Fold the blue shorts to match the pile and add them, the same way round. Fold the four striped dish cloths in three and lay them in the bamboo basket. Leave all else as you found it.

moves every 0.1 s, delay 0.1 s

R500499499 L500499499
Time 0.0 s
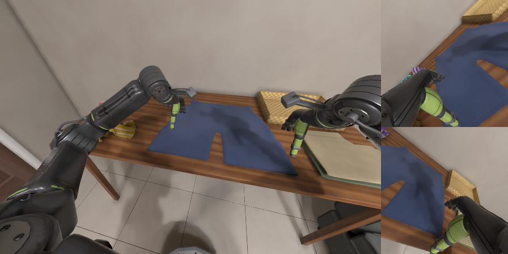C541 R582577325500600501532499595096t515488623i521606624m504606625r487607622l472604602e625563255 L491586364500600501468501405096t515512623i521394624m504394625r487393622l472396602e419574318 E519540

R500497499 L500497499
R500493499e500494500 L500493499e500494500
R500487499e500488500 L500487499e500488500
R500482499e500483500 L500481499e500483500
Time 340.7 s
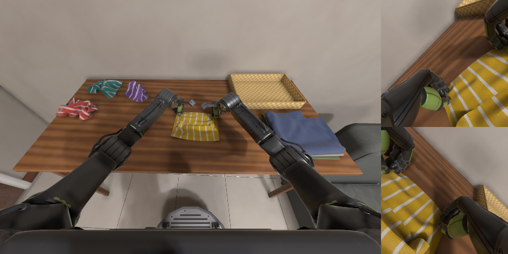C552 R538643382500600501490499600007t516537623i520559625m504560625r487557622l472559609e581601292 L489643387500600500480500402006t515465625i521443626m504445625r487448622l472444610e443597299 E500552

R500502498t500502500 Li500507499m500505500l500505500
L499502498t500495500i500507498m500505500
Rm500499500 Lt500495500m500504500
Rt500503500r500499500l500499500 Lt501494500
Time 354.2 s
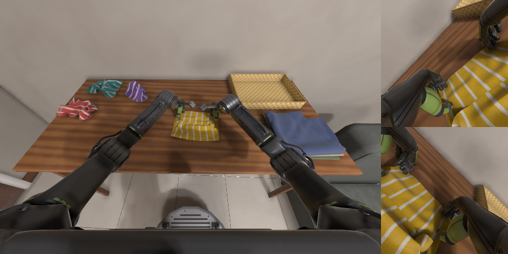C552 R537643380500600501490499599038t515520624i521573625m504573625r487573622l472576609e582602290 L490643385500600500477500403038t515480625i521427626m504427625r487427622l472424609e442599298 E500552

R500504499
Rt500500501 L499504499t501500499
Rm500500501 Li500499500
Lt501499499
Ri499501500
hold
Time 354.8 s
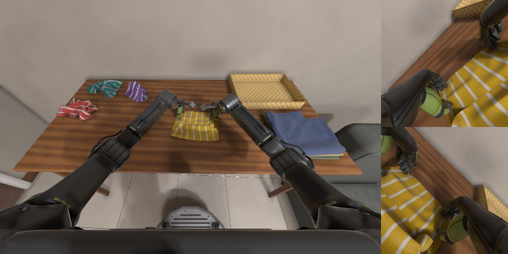C552 R537643380500600501490499600038t515520625i521573625m504573625r487573622l472576609e581602291 L490644386500600501477501403037t515479624i521428625m504428625r487427622l472424609e442599298 E500552

Lt500500501
L500503498500500500500m499498501
R500504498i501500500 Li500498500
L499504498500500500500
R500503498 Lt500501500m500498500
Ri500499500
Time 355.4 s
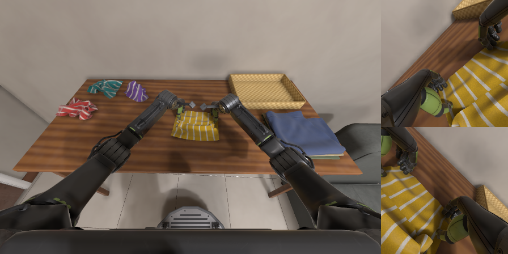C552 R537643380500600501490499600038t515520625i521574625m504573625r487573622l472576609e581602291 L490644386500600502477502403037t515479625i521426625m503427625r487427622l472424609e442599298 E500552

Rt500501499 L499503499i500501500
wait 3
R500503498m499501500 Lt501501500m501499500
R500503498500501500500t499500500
hold
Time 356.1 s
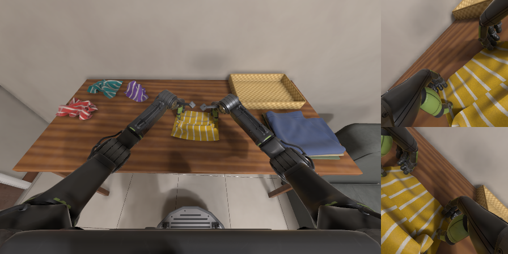C552 R537643380500600502490498600037t515521624i521573625m504573625r487573622l472576609e581602291 L490644386500600501477501403038t515479624i521427625m504426625r487427622l472424609e442599297 E500552

R500504498m500501500 L499503498m500500501
Rt500499501
Lm500501501
Rt501499501m501501501 L499504498
R501504499m501500501
L499504498
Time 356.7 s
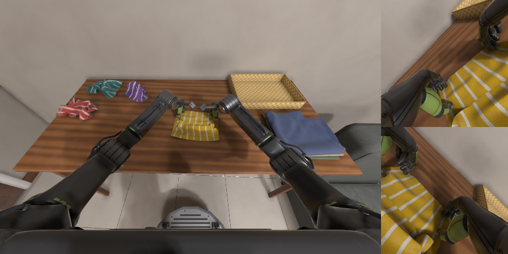C552 R537643380500600502491498600037t514521624i521573625m504574625r487573622l472576609e581602291 L490644386500600502477502403038t515479624i521427625m504426626r487427622l472424609e442599297 E500552

Lt501501501
R500504498t501499500
Rt500505500i500496500m500495500r500494500l500495500 Lt500496500i500504500m500506499r500506500l500505500
Lt500495500
Rt500505500i500495500m500494500r500494500l500495500 Lt500495500i500504500m500506500r500506500l500505500
Rt500506500i500495500m500495500r500494499l500495500 L499503499t500495500i500504500m500504500r500506500l500505500
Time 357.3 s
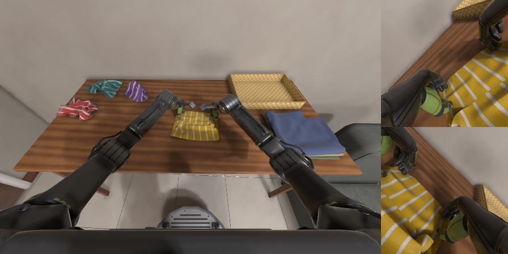C552 R537643380500600501491499600031t515523625i521569625m504569625r487568622l472571609e581602291 L490644386500600501477501403031t515478625i521430625m504432625r487432622l472429609e442599298 E500552

R500503499t500506500i500495500m500495500r500494500l500495500 Lt500494500i500504500m500504500r500506500l500505500
Rt501506500i500495500m500495500r500494500l500495500 Lt500494500i500504500m500505500r500506500l500505500
Rt501507499i500495500m500495500r500495500l500495500 Lt501494499i500505500m500505500r500506500l500505500
Rt501507499i500495500m500495500r500494500l500495500 Lt501493499i500505500m500505500r500506500l500506500
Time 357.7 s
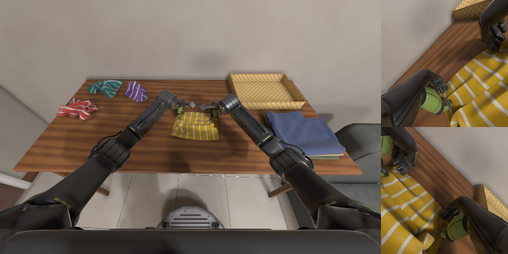C552 R537643380500600501491499600021t514526625i521563625m504562626r487561622l472565609e581602291 L490644386500600501477501403022t514473625i521435625m504437625r487439622l472435609e442599298 E500552

Rt501507500i500495500m500495500r500494500l500495500 Li500505500m500505500r500506500l501506500
R501503499t500505500i500495500m500495500r500494500l501494500 Lt500496500i500505500m500505500r500506500l501506500
Rt500506500i500494500m500495500r500494500l501494500 Lt500496500i500505500m500505500r500506499l500506500
Rt500507500i500494500m500494500r500494500l500494500 Lt500496500i500505500m500505500r500506499l500505500
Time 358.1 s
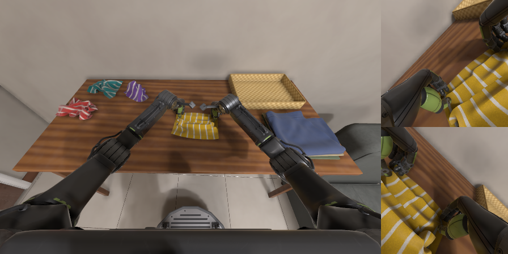C552 R537643380500600501491499600010t515532625i521558626m504556626r487553622l472558609e581602291 L490644386500600502477502403010t515468624i521441626m504443625r487447622l473443609e442599297 E500552

Rt500508499i500493499m500494499r500494500l500495500 Lt500495500i500506500m500505500r500505500l500506500
Rt500508499i500493499m500494499l500495500 Lt500494500i500506500m500505500l500506500
Rt500505500i500494499m500495500l500496500 L499504498t500493500i500508499m500505500
Rt500506498i500497499m500499499 Lt500496499i500508498m500506499
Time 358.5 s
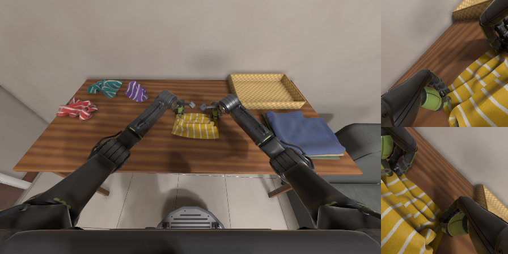C552 R537643380500600502491499600000t515536625i521551626m504550626r487547622l472551610e581602291 L490643386500600502477502403004t515466625i521446626m504448626r487453622l472450610e441599298 E500552

Rt501515495i499493497m500496498 Lt500491497m500504498
Rt502521492i499490496m500494497 Lt501483495i499509497m500505497
Rt502523492i499489496 Lt502477493i498511496m500506497
Lt502476492i498512495
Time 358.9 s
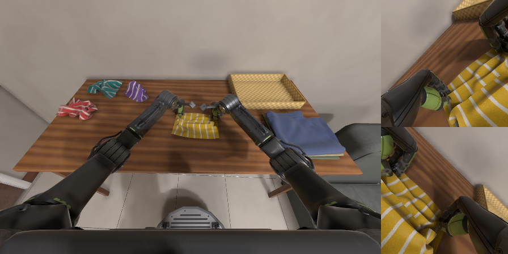C552 R537643380500600502491498600000t515538625i522550626m504550626r487546622l472549609e581602291 L490643386500600502477502403002t515465625i521448626m504449626r487453622l472451609e442599298 E500552

L498503499
Rm501493497
Ri498492497 L499504499
hold
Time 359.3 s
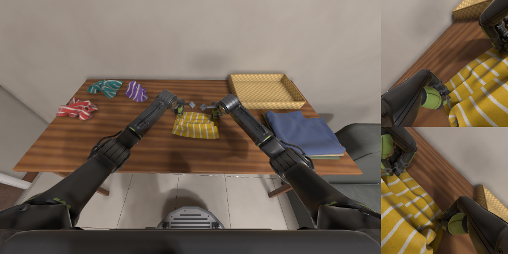C552 R537643380500600502491498600000t515542624i522547625m503550626r487546622l472549609e581602291 L490643386500600501477501403000t515463625i520448626m504451625r487453622l472451609e441599298 E500552

hold
L499503499
R501504498
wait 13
R501501497500500500500 L499500498501500500500
R501499496502500500500 L499498496502500500500
R501494493504501500500 L498493494504500499500
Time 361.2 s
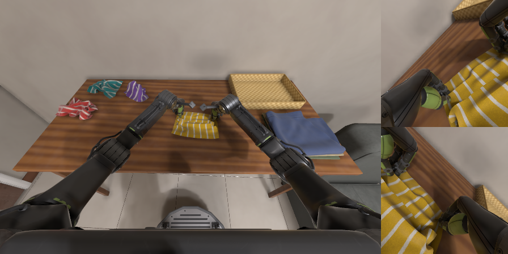C552 R537643380500600502491498600000t514542624i521548625m503550626r487546622l472549609e582603290 L490643385500600502477502403000t515463625i520448626m504451626r487453622l472451609e441599297 E500552

R501488490505501500500 L498487491506500498500
R501485489506501501500 L498484489506500498500
R500485489507500501500 L499485487506500498500
R499486488508500501500 L498487487508500498500
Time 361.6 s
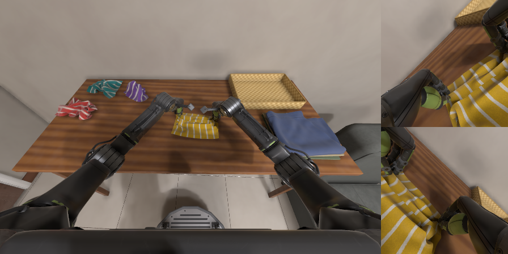C552 R537639376500600509492491599000t514542624i521548625m503550626r487546622l472549609e585605286 L489639382502600509477509403000t515463625i520449626m503450626r487453622l472451609e436603293 E500552

R499487487509501501500 L498488486509499498500
R499488485510501501500 L498488486510499498500
R499488485511501501500 L499488485511500498500
R498490484511501501500 L498490483511501497500
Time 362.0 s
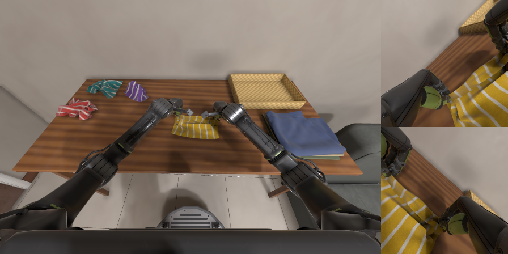C552 R537634371498597522493478597000t514542624i521548625m503550626r487546622l472549609e590608280 L489634377505597522478523405000t515463625i520449626m503451626r487453622l472451609e430607287 E500552

R498493483511501500500 L498493483511500497500
R498497483512500500500 L498497483511500497500
R498500483512500501500 L498500482512500497500
R499502483512500501500 L498502482512500497500
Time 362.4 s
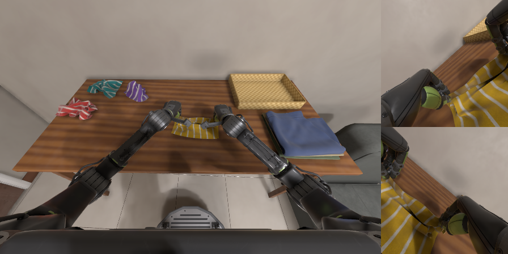C552 R536630365498592539494461592000t514542624i521548625m503550626r487546622l472549609e593612271 L488631371509592538479539410000t515463625i520449626m503451626r487453622l472451609e425613278 E500552

R498503483512500501500 L498503483511500498500
R498503486509500501500 L498503487509500498500
R499502491506500500500 L499503491506500499500
R499501496
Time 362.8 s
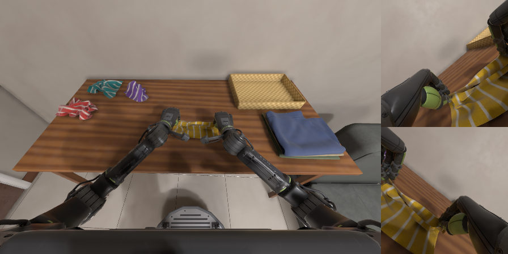C552 R536631359496585553495447584000t514542624i521548625m503550626r487546622l472549609e594617260 L487632365512584552480554418000t515463625i520449626m503451626r487453622l472451609e423619266 E500552

Re502499500
hold
hold
hold
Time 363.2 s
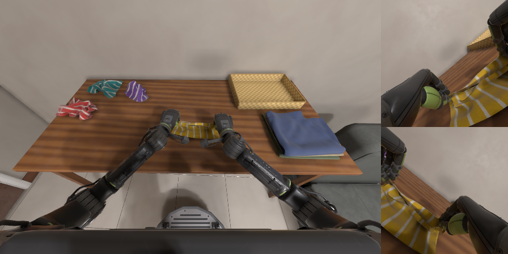C552 R536632359497583555495445583000t514542624i521548625m503550626r487546622l472549609e594617259 L487632364512583554481556419000t515463625i520449626m503451626r487453622l472451609e423620264 E500552

hold
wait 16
R500494501499499499500 L500494499e496496505
R501488503498498498500 L500488500498500502500e495493510
R501479505496495497500 L500478500496501504500e496490518
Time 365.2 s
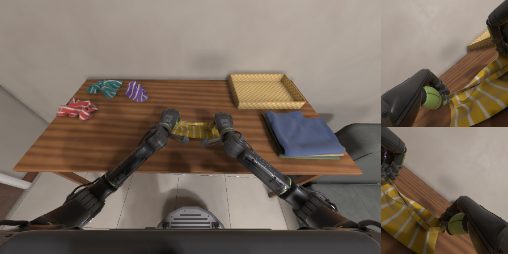C552 R536631359497584554493445584000t514542624i521548625m503550626r487546622l472549609e595617260 L487631364512583554480555419000t515463625i520449626m503451626r487453622l472451609e423619265 E500552

R500472505494493495500 L502471500494501505500e498487523
R500467504493493494500 L502467500493501506500e500484527
R500466503493492494500 L502466500493501507500e502483529
R500466501492492495500 L502466499493502507500
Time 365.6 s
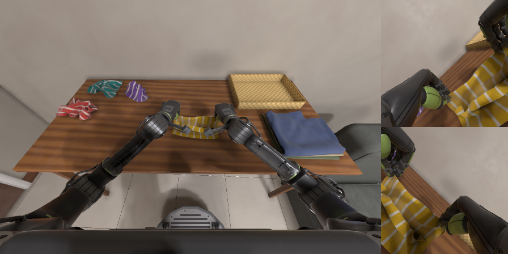C552 R536619361499588547481454587000t514542624i521548625m503550626r487546622l472549609e599610269 L488620364506589546475546415000t515463625i520449626m503451626r487453622l472451609e422614274 E500552

R499467500493492495500 L501467498493503506500
R499468497493493496500 L500467495494505504500
R499469493494493498500 L500468491494506502500
R498468489494493498500 L499469487494506502500
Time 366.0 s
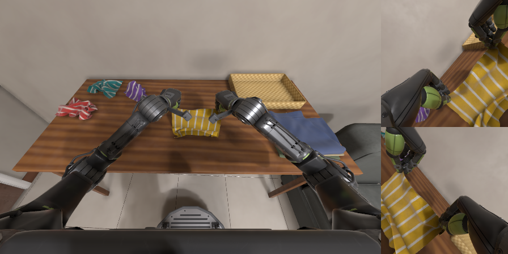C552 R536606360500593537469465588000t514542624i521548625m503550626r487546622l472549609e602600279 L488606362501593537467536412000t515463625i520449626m503451626r487453622l472451609e423606285 E500552

R498469485494493498500 L498470483494507502500
R498470483494493498500 L498471480494507502500
R498471481494493498500 L498471478494507502500
R498472481493494498500 L497472477494507502500
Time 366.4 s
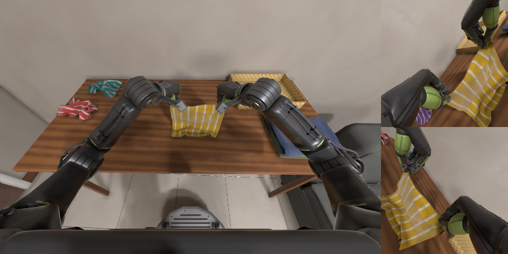C552 R535593353499596529459473587000t514542624i521548625m503550626r487546622l472549609e604592285 L488594355501596529458527413000t515463625i520449626m503450626r487453622l472451609e422599291 E500552

R498472481493494498500 L497472477494507503500
R497473481493493498500 L498473479493507502500
R497473481494493499500 L499474480493507501500e501480513
R498474480493493499500 L498474479493507501500e493474513
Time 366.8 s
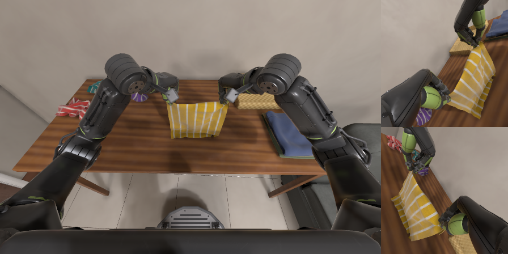C552 R534582345500598519450483585000t514542624i521548625m503550626r487546622l472549609e604585290 L487582345501598520448517416000t515463625i520449626m503450626r487453622l472451609e422592296 E500552

R498474478493493499500e499481511 L498474478493507501500e487467512
R498475478493493500500e499481510 L498475477493507501500e485465509
R498475477493493500500e502477508 L498476477493507501500e484464507
R498477477493493499500e507471506 L498477477493507501500e485465505
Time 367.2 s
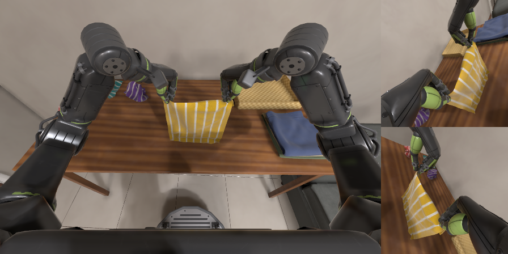C552 R534572335499600509441492580000t513542624i521548625m503550627r487546622l472549609e603577295 L486572335501600510439508421000t515463625i520448626m503450626r487453622l472451609e417580301 E500552

R498479478493494499500e510468503 L498479478493506500500e486467502
R499484483495495500500e508476500 L499484483495504500500e490476501
R499490488497497500500e505485500 L499490489496503500500e495485500
R499495494e502493500 L500495495e497493500
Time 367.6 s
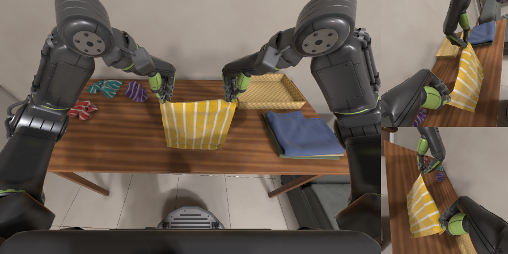C552 R533564327500600501434499575000t513542624i521548625m503550627r487546622l472549609e607565296 L486565327500600502433501426000t515463625i520448626m503450626r487453622l472451609e411566303 E500552

hold
hold
hold
hold
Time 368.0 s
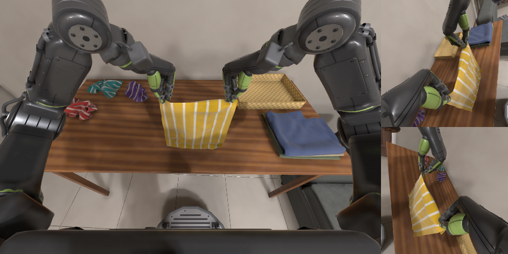C552 R533564326500600500434500575000t513543624i521548625m503550627r487546622l472549609e607563296 L486564327501600500433500426000t515463625i520448626m503450626r487453622l472451609e411564303 E500552

hold
hold
hold
hold
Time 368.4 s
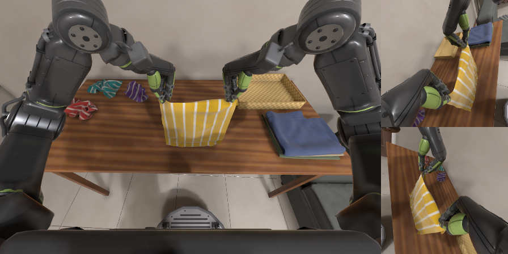C552 R533564326500600500434499575000t513543624i521548625m503550627r487546622l472549609e607563296 L486564327501600500433500426000t515463625i520448626m503450626r487453622l472451609e411564303 E500552

hold
hold
hold
hold
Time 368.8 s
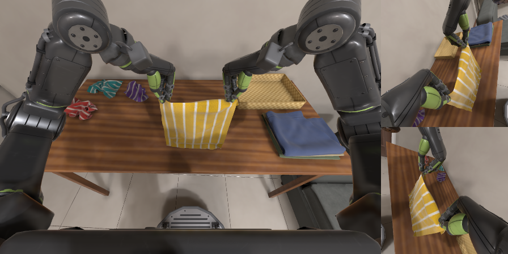C552 R533564326500600500434499575000t513543624i521548625m503550627r487546622l472549609e607563296 L486564327501600500433500426000t515463625i520448626m503450626r487453622l472451609e411564303 E500552

hold
hold
hold
hold
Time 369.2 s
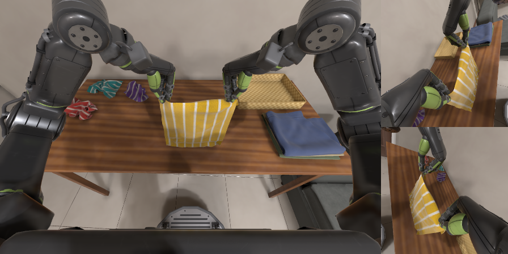C552 R533564326500600500434499575000t513543624i521548625m503550627r487546622l472549609e607563296 L486564327501600500433500426000t515463625i520448626m503450626r487453622l472451609e411564303 E500552

hold
hold
hold
hold
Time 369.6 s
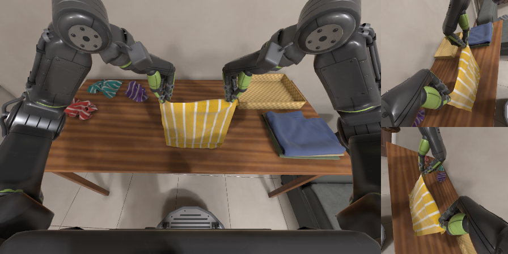C552 R533564326500600500434499575000t513543624i521548625m503550627r487546622l472549609e607563296 L486564327501600500433500426000t515463625i520448626m503450626r487453622l472451609e411564303 E500552

hold
hold
hold
hold
